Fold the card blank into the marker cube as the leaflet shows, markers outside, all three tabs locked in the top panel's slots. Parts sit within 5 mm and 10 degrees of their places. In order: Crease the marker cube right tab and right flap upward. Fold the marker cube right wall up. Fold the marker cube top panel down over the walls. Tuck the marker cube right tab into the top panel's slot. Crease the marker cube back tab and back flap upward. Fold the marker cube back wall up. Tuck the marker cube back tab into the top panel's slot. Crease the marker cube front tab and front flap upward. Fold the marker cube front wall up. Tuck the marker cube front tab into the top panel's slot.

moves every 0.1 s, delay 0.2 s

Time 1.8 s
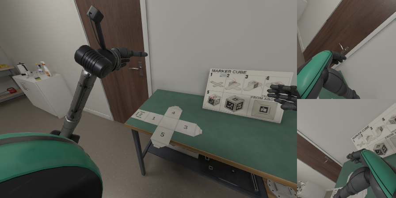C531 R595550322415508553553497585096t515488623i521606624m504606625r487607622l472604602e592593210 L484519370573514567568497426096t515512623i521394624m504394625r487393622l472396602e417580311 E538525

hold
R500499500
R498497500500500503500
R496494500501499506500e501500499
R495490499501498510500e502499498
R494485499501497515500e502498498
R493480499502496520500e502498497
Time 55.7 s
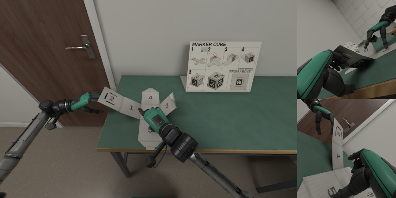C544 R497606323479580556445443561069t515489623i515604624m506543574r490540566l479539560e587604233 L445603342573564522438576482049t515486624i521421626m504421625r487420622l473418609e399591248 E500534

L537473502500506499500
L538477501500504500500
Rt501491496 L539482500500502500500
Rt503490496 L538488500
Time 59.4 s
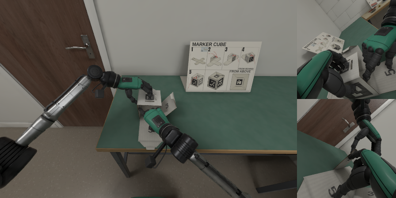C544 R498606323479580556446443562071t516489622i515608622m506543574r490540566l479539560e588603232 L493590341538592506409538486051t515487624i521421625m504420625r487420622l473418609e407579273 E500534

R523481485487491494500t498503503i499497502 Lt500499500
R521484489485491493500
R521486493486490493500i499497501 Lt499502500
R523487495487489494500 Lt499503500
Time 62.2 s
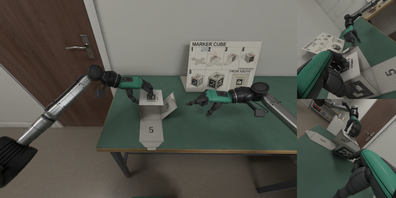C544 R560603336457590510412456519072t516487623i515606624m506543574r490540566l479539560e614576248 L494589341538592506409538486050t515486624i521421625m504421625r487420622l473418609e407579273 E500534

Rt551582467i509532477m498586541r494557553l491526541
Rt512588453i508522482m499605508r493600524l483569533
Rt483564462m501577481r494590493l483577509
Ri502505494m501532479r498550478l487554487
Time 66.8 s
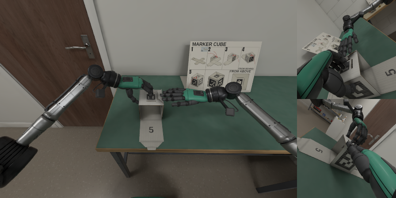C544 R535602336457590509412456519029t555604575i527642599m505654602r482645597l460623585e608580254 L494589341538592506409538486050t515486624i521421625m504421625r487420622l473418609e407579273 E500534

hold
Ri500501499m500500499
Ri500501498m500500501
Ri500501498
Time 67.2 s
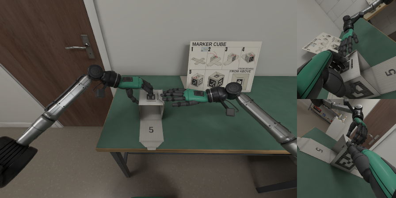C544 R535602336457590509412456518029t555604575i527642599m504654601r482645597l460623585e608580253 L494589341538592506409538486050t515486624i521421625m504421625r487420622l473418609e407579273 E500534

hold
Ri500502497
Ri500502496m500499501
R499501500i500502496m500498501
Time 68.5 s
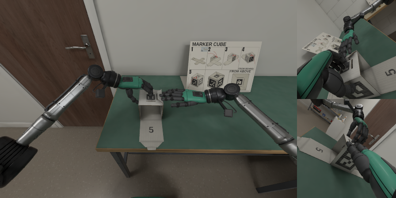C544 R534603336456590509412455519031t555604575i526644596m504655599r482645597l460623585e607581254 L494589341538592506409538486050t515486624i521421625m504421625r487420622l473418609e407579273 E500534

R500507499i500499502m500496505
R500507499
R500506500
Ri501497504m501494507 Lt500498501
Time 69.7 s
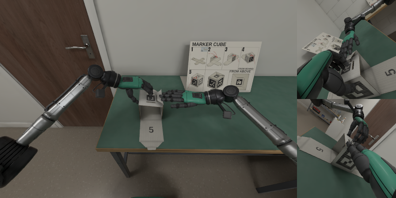C544 R534605336455589510413454518032t555604575i527646594m504655600r482645597l460623585e606582253 L494589341538592506409538486049t515485625i521421625m504421625r487420622l473418609e407579273 E500534

Ri500493508m500491509
hold
Ri500493508m501492508 L500499501
Ri500493507m501492508 L500497501t500499500
L499495501t500501500
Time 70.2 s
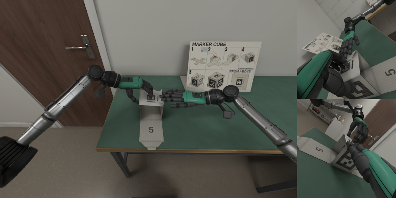C544 R534604336454588510414453518030t555604575i527644596m504653603r482645597l460623585e606582253 L494589342538592506409538486048t515485624i521421625m504421625r487420622l473418609e408579273 E500534

L498494500
Ri500493507 L493491500
Rr500500501 L488486501
Ri500493508m501493508 L474483501
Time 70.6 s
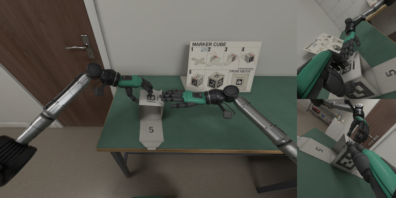C544 R534604336454588510414453518030t555604575i527644596m504652603r482645597l460623585e606582253 L493587341538592506409538486049t515485624i521421625m504421625r487420622l473418609e407579274 E500534

L459483501
R501500499 L449487501
R501492500i500492508m500493507 L446492500499500501500e476488485
R502476500r500501498 L445498500499500503500e478487485
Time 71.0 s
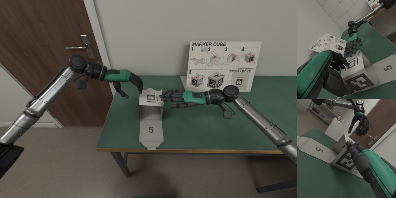C544 R534604336454588510414453518030t555604575i527644597m504653603r482645598l460623585e606582253 L480580342538592507409539486049t515485624i521421625m504421625r487420622l473418609e402576272 E500534

R502460500i500495505m501495505 L446503499499501505500e482488487
R496452501500499495500i500503497m500504496 L447508498499503508500e485488490
R486456502499497492500i500506494m500507493r500501498 L448513497498504511500
R473467505499495489500i500506493r500502497 L452515497498504511500
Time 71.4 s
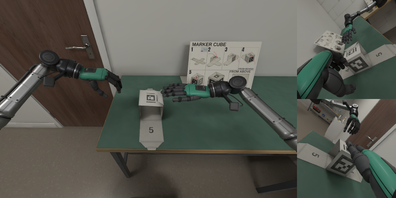C544 R535593336457590509412456519022t555604575i527636604m505646610r482644599l460623585e608579255 L457580341533594506407534486049t515486624i521421625m504421625r487420622l473418609e393571265 E500534

R461478507498493486500i500504496m500504496 L457515498498504511500
R456483507498493484500i500502498r500503497 L466511498498503509500
R455483506499493484500 L475508498499502507500
R458485505499493485500r500503497 L486505498
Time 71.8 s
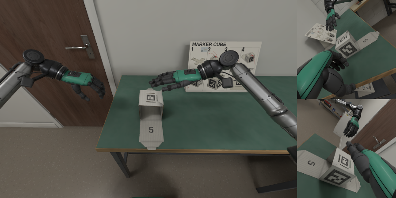C544 R525581338471596505405470513029t555604575i527643597m505653603r483643601l460623585e602572269 L438586340520598503403521491049t515486624i521421625m504421625r487420622l473418609e388567262 E500534

R462486504499494487500r500502497
R470489504499495490500 L499500500
R478492503500496493500
R487496501500498496500r500501498
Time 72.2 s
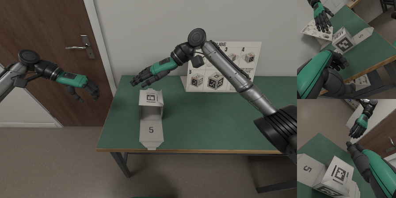C544 R506574340495600500400495502030t555604575i527644597m505654602r483645598l460623585e586563286 L431588339515599501401515492049t515486624i521421625m504421625r487420622l473418609e387566262 E500534

R495498500r500501498
hold
hold
hold
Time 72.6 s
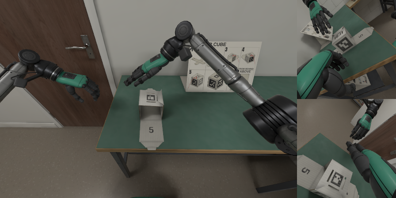C544 R502573341500600500400500500030t555604575i527644597m505654602r483643601l460623585e579559291 L431588339514599501401514492049t515486624i521421625m504421625r487420622l473418609e387566262 E500534

Lt500502501i500497501m500502499r500501500
Lt500509501i498489501m500516491r500509498l500505500
Lt500518501i496480500m501528475r501531482l503521495
Lt500522499i495479498m502530459r502537461l506540477
Lt500518497i496485497m501519464r502527450l505537457
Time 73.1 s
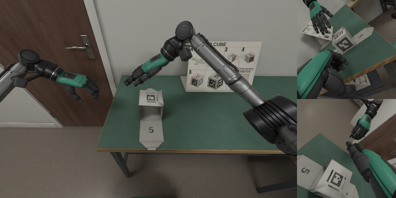C544 R502573341500600500400500500030t555604575i527644597m505654602r483642601l460623585e579559291 L431588339514599501401514492053t515491625i520414627m504431620r487426620l473421609e387566262 E500534

Lr501510467l502520459
Lt500504499r501502487
Lm501500494r501500498l500499491
Rm500502498r500501499 Lr500500498
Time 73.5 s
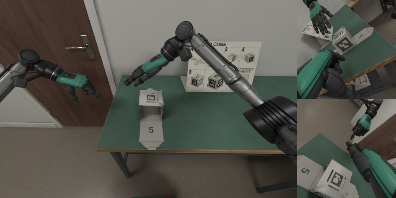C544 R502573341500600500400500500030t555604575i527644597m505654602r483642601l460623585e579559290 L431588339514599501401515492071t515512623i515395624m506457579r490460570l478462565e387566262 E500534

Rt509495501i499499501m500501498 Lr500499496l501499498
Rt528470513i497495505m500497502r500499501l501500500 Lm500500499
Rt526437530i496490508m499488506r502495503l503501500 Lr500500498
Rt498407538i495488508m499482506r503494502l506502499
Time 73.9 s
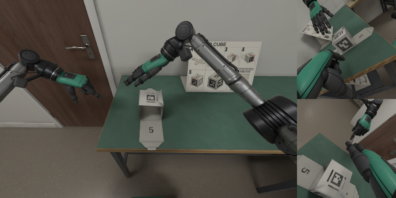C544 R502573341500600500400500500032t560601576i526643598m505653603r483643601l460623585e579559290 L431588339514599501401514492071t515512623i515395624m507456574r490460567l478461560e387566262 E500534

Rt452398526m499481502r504491502l508502499
Rt437422506m500490498r503496499l506501499
Rt452456493m500496498
Rt476479489r500498500
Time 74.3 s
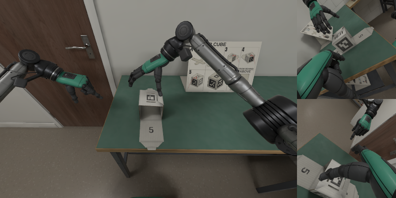C544 R502573341500600500400500500096t553496618i521630606m504632610r487633605l467624584e579560290 L431588339514599501401514492071t515512623i515395624m506456574r490460566l479461560e387566262 E500534

Rt491491492
Rt494496495
R500502500t498503503i500495504m500495504r500495504l502497504
R500509500t499505503i500497502m500498501e504501498
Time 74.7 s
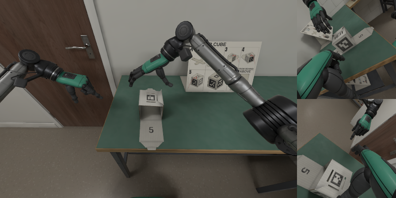C544 R502573341500600500400500500096t517465608i521630607m504630609r487631605l469625583e579559290 L431588339514599501401514492071t515512623i515395624m506456574r490460566l479461560e387566262 E500534

R500518499t501500500i500500501m500499501r500499501l501500500
R501526499t500502502i500501500m500499500r500499501l500499502
R501530500t500511507i500494504m500495502r500499501
R500529500t500501502i500496503m500498502
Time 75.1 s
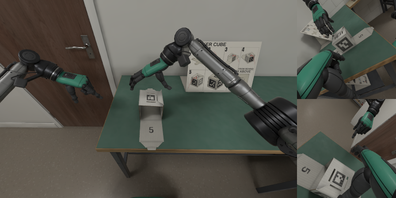C544 R502578341500600500400500500096t515467609i521628609m504628610r487627607l470623586e580560290 L431588339514599501401514492071t515512623i515395624m506456574r490460566l479461560e387566262 E500534

R500524500t500506503i500495503m500498501
R500519500t500495497i500501500m500502500
R500512500t500503501i500498501m500499500
R500506500t500510506i500494503m500497502
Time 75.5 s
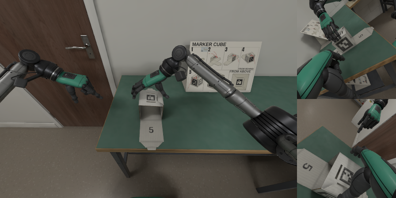C544 R502589341500600500400500500096t515471613i521624612m504625612r487626609l470621588e581566287 L431588339514599501401514492071t515512623i515395624m506456574r490460566l479461560e387566262 E500534

Rt500497499i500501500m500500501
hold
Rt500491494m500502499
Rt500496497
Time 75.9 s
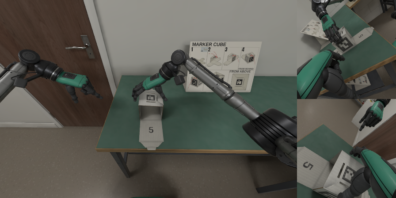C544 R502592341500600500400500500096t515474615i521622613m504624613r487626609l470621588e581567287 L431588339514599501401514492071t515512623i515395624m506456574r490460566l479461560e387566262 E500534

Rt500499499i500501499
R500499499
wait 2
R500499500t500501501i500498501m500499501r500498501l501500500
Rt500507505i500492506m500493506r500493506l502495505
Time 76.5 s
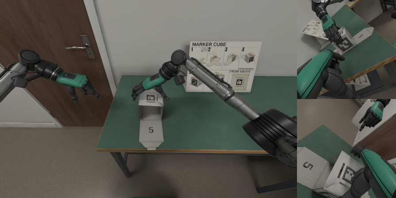C544 R502592341500600500400500500096t515468611i521625611m504625612r487626609l470621588e581567286 L431588339514599501401514492071t515512623i515395624m506456574r490460566l479461560e387566262 E500534

Rt500512508i500488509m500488509r500488509l502491509
Ri500489508m500489508r500489508l501490509
Rt500507504i500494504m500494504r500494504l500496504
Ri500497501m500497501r500498501l500497503
Rt500497499i500498501r500499500
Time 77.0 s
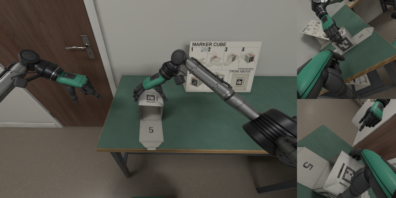C544 R502592341500600500400500500096t515478618i521615619m504615621r487615617l472613596e581567287 L431588339514599501401514492071t515512623i515395624m506456574r490460566l479461560e387566262 E500534

Rt500494496
Rt500496497
Rt500501499i500498501m500497502r500495502l500498501
Ri500493503m500495503r500489503l500491506
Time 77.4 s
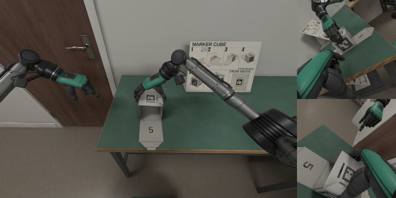C544 R502592341500600500400500500096t515478618i521611621m504612622r488613618l472610598e581567287 L431588339514599501401514492071t515512623i515395624m506456574r490460566l479461560e387566262 E500534

Ri500496502m500500501r500499500l500495503
Ri500501499m500502499r500505498l500503498
Ri500498501m500498501r500496501l500496502
Ri500502499m500501499r500504499l500505497
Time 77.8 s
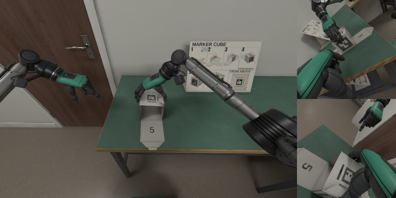C544 R502592341500600500400500500096t515479617i521607623m504609624r488605620l472604602e581567287 L431588339514599501401514492071t515512623i515395624m506456574r490460566l479461560e387566262 E500534

Ri500502499l500505496
Ri500499501m500500499r500500501l500502499
Ri500502499m500501499r500502499l499504497 Lt500499500i500501500
R500500500500502500500i500501499 Lt500493501i500507501
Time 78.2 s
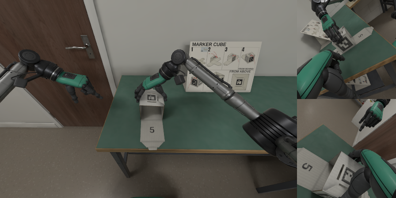C544 R502592341500600500400500500096t515479617i521609622m504610623r487611619l472606601e581567287 L431588339514599501401514492071t515512623i515395624m506456574r490460566l479461560e387566262 E500534

R500500500500506500500i500495502m500497502r500492502l500495503 Lt500488501i500511501
R500500500500512500500 Lt500486500i500514499
R499500500500516500500 Lt500488495i500514491
R499500500500518500500i500498501r500498501 Lt500488488i500514484
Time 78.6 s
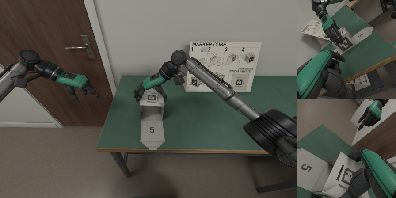C544 R502592341500600500400500502096t515479617i521609623m504611622r487612618l472607601e582568286 L431588339514599501401514492064t515508624i515400625m506456574r490460566l479461560e387566262 E500534

R498500500500518500500 Lt501488484i501511485
R499500500500518499500t500499500 Lt500494490i500503492
R498500500500519499500r500499500 Lt500495493i500502497
R499500500500519500500 Lt499495499i500503500m500500499r500500499
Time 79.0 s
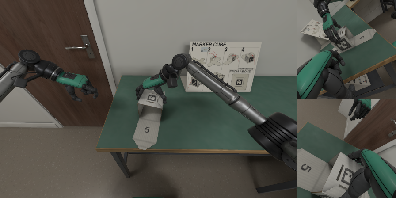C544 R501592341499600500404499528096t515479617i521607624m504607624r488604621l472601604e585569284 L431588339514599501401514492034t516488614i516421610m506456574r490460566l479461560e387566262 E500534

R499500501500518500500 Lt500500499i500501500m499500500r500500499
R499500501500518500500 Lt500497499i500504499m499500500
R498500501500518500500e501499500 Lt501500498i500500499m500500501r500500501
R499500501500518500500
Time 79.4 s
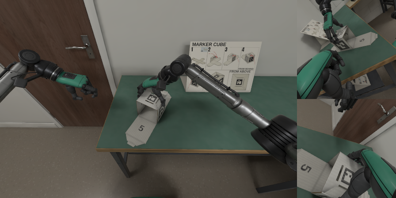C544 R501592341499600500415500553096t515477617i521607624m504607624r488604621l472601604e587570283 L431588339514599501401514492027t515482608i516424608m506456574r490460566l479461560e387566262 E500534

R499500501501518499500
R499500501500518499500
R499500501500518500500
R500500501500519500500
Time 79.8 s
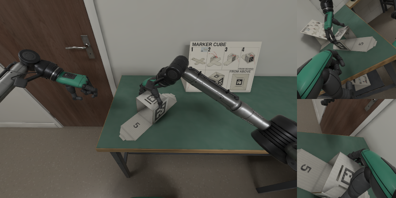C544 R500592342499600500430500572096t515477617i521607624m504607624r488604621l472601604e586570283 L431588339514599501401514492027t516482606i516424607m506456575r490460566l479461560e387566262 E500534

R500500501500518500500
R500500501500518499500
R500500501500518499500
R500500501500518500500
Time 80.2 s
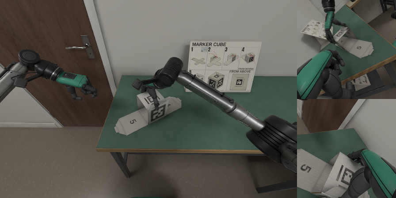C544 R500592342499600500455500589096t515477617i521607624m504607624r488604621l472601604e584571284 L431588339514599501401514492027t517482606i516424607m506456575r490460567l479461560e387566262 E500534

R501500501500518500500
R501500501500518499500
R501500501500518499500
R501500501500515500500e491498505
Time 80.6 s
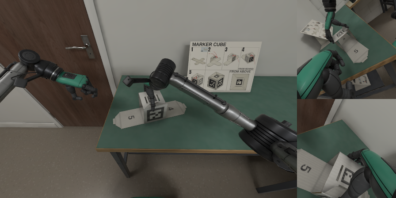C544 R500592343499600500481500598096t515477617i521607624m504607624r488604621l472601604e579572285 L431588339514599501401514492027t517482606i516424607m506456575r490460567l479461560e387566262 E500534

R501500501500511500500
R501500501500507500500
hold
hold
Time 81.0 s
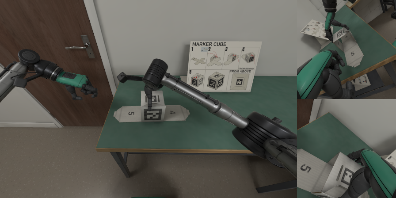C544 R501591343499600500501500600096t515477617i521607624m504607624r488604621l472601604e575571287 L431588339514599501401514492027t517482606i516424607m506456575r490460567l479461560e387566262 E500534

Rt499500500
Rt500499500i500499500
Ri500501500r500501500
Rt498499499i500502499m500501499l500501499
Rt500498499i500503499m500503499r500503500l500502499
Rt500498498i500504498m500504498r500503500l500503498
Rt500496497i500507496m500506497r500505499l499506497
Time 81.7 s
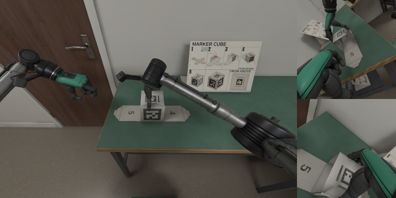C544 R501591343499600500505500600096t514476616i521607624m504608624r488605621l473600605e575571287 L431588339514599501401514492027t517482606i516424607m506456575r490460567l479461560e387565262 E500534

Rt500492493i500517487m500512492r500512493l500513491
Rt501490492i500521484m500512492r500515490l499518487
Rt501494495i500515488m500512492r500512491
Rt502498498i500505496m500507495r500509493
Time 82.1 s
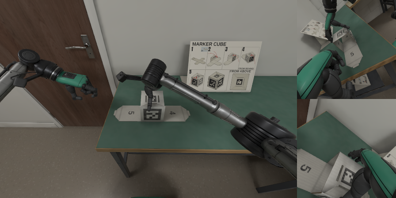C544 R501592343499600500505500600096t513470612i521618618m504617618r488614617l472609599e575571287 L431588339514599501401514492027t517482606i516424607m506456575r490460567l479461560e387565262 E500534

Rt500502502i500499501r500506496l499504496
Rl499504496
Rt500501501l499504495
hold
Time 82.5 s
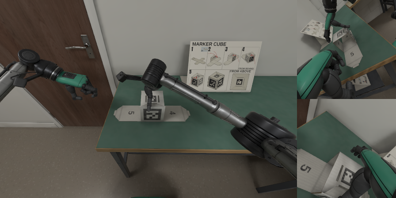C544 R501592343499600500505500600096t515467610i521627610m504626612r487626609l471618591e575571287 L431588339514599501401514492027t517482606i516424607m506456575r490460567l479461560e387565262 E500534

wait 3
R500498499
R500482499
R500461500
R500452500
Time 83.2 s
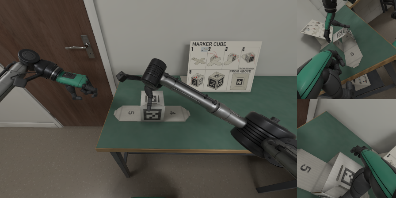C544 R501591343499600500505500600096t515467610i521626610m504627612r487627608l471619590e575571287 L431588339514599501401514492027t517482606i516424607m506456575r490460567l479461560e387565262 E500534

R500457500
R500473500
R500489499
hold
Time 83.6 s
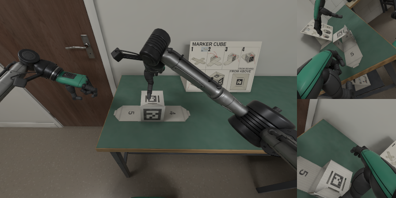C544 R501574343499600501505500600096t515467610i521626610m504627612r487627608l471619590e572564291 L431588339514599501401514492027t517482606i516424607m506456575r490460567l479461560e387565262 E500534

hold
R500500500
Rt500501501i499498502m500496501r500499500
Rt501506505i497492506m500471505r500486506l499499501
Rt500513510i495485511m501435492r500444504l502469516
Rt500517511i495483511m502428469r502419475l506433505
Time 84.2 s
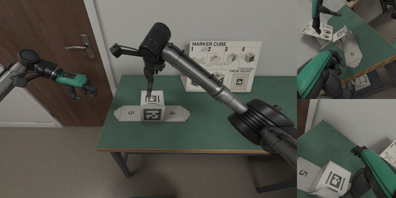C544 R501572343500600500505500600096t515467610i521626611m504626612r487627608l471619590e571563292 L431588339514599501401514492027t517482606i516424607m506456575r490460567l479461560e387565262 E500534

Rt500515507i497486507m502450462r502434455l508425474
Rr502471458l505452456
Rt500504501r501494482l502486465
Rm500498494r501499496
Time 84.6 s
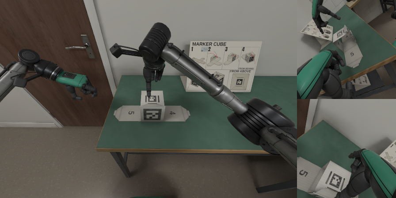C544 R501572343500600500505500600080t515484622i516608623m505549588r489546589l476553596e571563292 L431588339514599501401514492027t517482606i516424607m506456575r490460567l479461560e387565262 E500534

Rr501500498
Rr500501497l501500498
Rm500500499r500500496
Rr500500498
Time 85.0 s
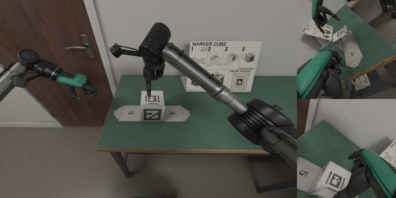C544 R501572343500600500505500600071t515488623i515605623m506543575r490541570l478539561e571563292 L431588339514599501401514492027t517482606i516424607m506456575r490460567l479461560e387565262 E500534

Rr500499499
hold
hold
Rr500500499
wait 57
R501500500500499500500t500502501i500498501 L501500500
R505500498501496500500t500512502i500487502 L503501500500500501500
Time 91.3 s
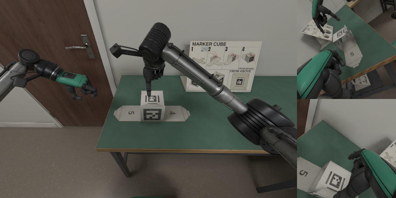C544 R501572343500600500505500600071t515488623i515605623m506543574r490540566l479539560e571563292 L431588339514599501401514492027t517482606i516424607m506456575r490460567l479461560e387565262 E500534

R510500497503493500500t500516501i500482498 L506503500
R515500496505488501500t500515497i500485496e528504489 L509504499500501502500
R519500494507485502500t500511491i500490488e536505484 L511506499
R521500493507484502500t501512484i501489485 L512506500500501502500
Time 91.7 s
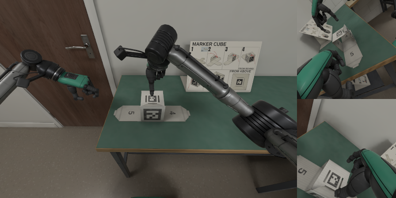C544 R503572343499600503498497600050t515501624i515589624m506543574r490540566l479539560e574564290 L433589339513599501401513492027t517482606i516424607m506456575r490460567l479461560e388566262 E500534

R521501494507483501500t501509486 L512507500
R521500495507483501500i500497494 L511506500500501502500
R521500494507483502500t499502498i499500500 L511507499500501502500
R522501493507483502500t500510497i501492497m500500498r500500498l500501498 L512507500500501502500
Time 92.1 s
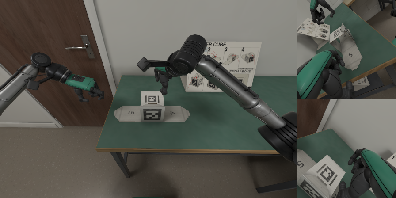C544 R512572341495599513473486595030t516515609i516577608m506543574r490540566l479539560e589567283 L437592339511599501401511494027t517482606i516424607m506456575r490460567l479461560e389567263 E500534

R522501494507484501500t500501500i501498499m501500500r499500500l500501500 L512507500500500502500
R521501495507484501500t501508498i501493498m500500498r500500498l500500499 L511506500500500502500
R520501494507483502500t500496500i499504501m500500501r500500501l500500501 L511507499500501502500
R519502494507484503500 L512507500
